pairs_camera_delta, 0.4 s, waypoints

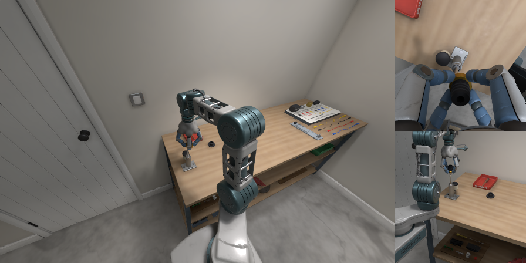R -44 68 726, 0 78 62, 8 62 -78, 34, tips 0 -26 156, 26 0 157, 0 27 157, -26 0 157. Base. Camera 1573, 0 -78 -62

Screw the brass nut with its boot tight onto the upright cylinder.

position x=-11 y=+19 z=+20 rotation rx=-0.1 ry=-0.8 rz=-0.4 grip=-15 thumb thumb_x=+0 thumb_y=+26 thumb_z=-14 index index_x=-42 index_y=+0 index_z=-29 middle middle_x=+0 middle_y=-41 middle_z=-29 ring ring_x=+41 ring_y=+0 ring_z=-28 | base forward=+0 left=+0 turn_left=+0.0
